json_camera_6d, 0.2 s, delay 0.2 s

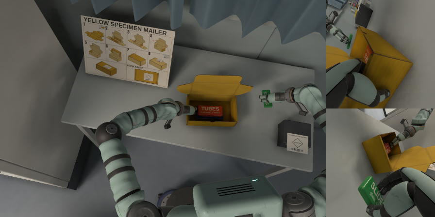R 477 -44 1276, 0 -3 100, -100 3 0, 31, tips 13 18 104, 18 62 105, 3 62 104. L 114 10 1321, 1 -2 100, -100 1 1, 4, tips 13 -33 103, 16 -49 104, 4 -50 104. Base. Camera 2070, 0 -35 -94
{"right": {"position": [0.477, -0.044, 1.276], "rotation": [0.030, 0.999, 0.027, -1.000, 0.030, -0.002], "gripper": 0.031, "thumb": [0.013, 0.018, 0.104], "index": [0.018, 0.062, 0.105], "middle": [0.003, 0.062, 0.104]}, "left": {"position": [0.114, 0.010, 1.321], "rotation": [0.013, 1.000, 0.022, -1.000, 0.013, 0.010], "gripper": 0.004, "thumb": [0.013, -0.033, 0.103], "index": [0.016, -0.049, 0.104], "middle": [0.004, -0.050, 0.104]}, "base": [0.000, 0.000, 0.000]}

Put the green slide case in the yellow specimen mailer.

{"right": {"position": [0.446, -0.025, 1.258], "rotation": [-0.430, 0.901, 0.059, -0.886, -0.433, 0.163], "gripper": 0.016, "thumb": [0.014, 0.032, 0.101], "index": [0.017, 0.051, 0.103], "middle": [0.004, 0.058, 0.104]}, "left": {"position": [0.114, 0.010, 1.321], "rotation": [0.014, 1.000, 0.022, -1.000, 0.014, 0.008], "gripper": 0.000, "thumb": [0.015, -0.053, 0.094], "index": [0.017, -0.035, 0.098], "middle": [0.004, -0.042, 0.101]}, "base": [0.000, 0.000, 0.000]}
